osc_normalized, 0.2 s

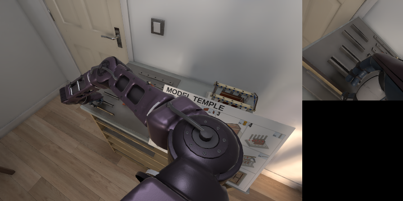R 589 -275 46, 0 0 -100, 11 -99 0, 18, tips 13 24 104, 20 54 105, 6 55 105, -9 33 55, -18 33 50. Base. Head -56 50. Camera 94 -66 618, 35 -53 -77, -83 -56 0

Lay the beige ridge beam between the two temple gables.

[-0.002, -0.004, -0.068, 0.000, 0.000, 0.000, 0.63, 0.000, 0.012, 0.000, 0.000, -0.010, 0.000, 0.000, -0.013, 0.000, 0.000, 0.000, 0.000, 0.000, 0.000, 0.000, 0.000, 0.000, 0.000, 0.000, 0.000]
